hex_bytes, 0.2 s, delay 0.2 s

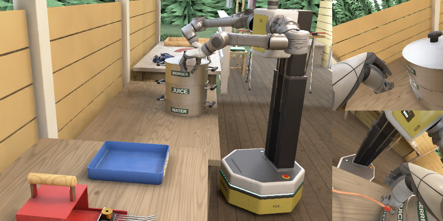R 236 432 2234, -8 99 -15, 92 1 -40, 36, tips 14 24 134, 25 77 136, 7 77 135, -11 43 71. L 125 367 1754, -14 93 33, 95 22 -22, 19, tips 16 -33 135, 25 -69 135, 6 -69 135, -11 -69 131. Base. Camera 660, 1 32 95, 100 -2 0

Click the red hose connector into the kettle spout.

8137FB7F1800800800A51800800800800800800800800800800800800800800800800800800D06800800800800800800800800800800800800800800800
